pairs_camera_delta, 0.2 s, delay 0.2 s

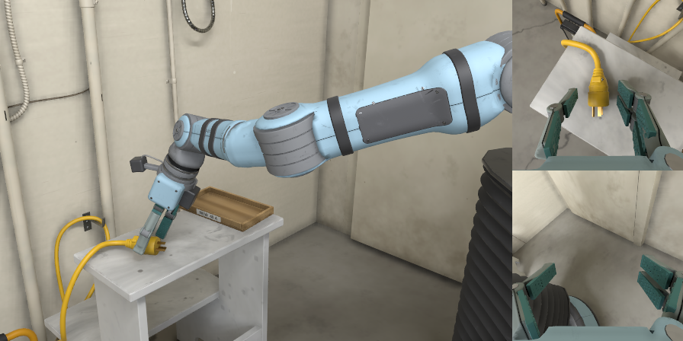R 870 178 1003, -20 29 93, 96 27 12, 120. L -201 123 991, -43 80 42, 22 -36 91, 64. Camera 1017, 1 -93 -36

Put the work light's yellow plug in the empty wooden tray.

R: position x=+0 y=+1 z=+0 | L: position x=-5 y=+12 z=+7 rotation rx=+0.1 ry=+0.1 rz=+0.4 grip=+1
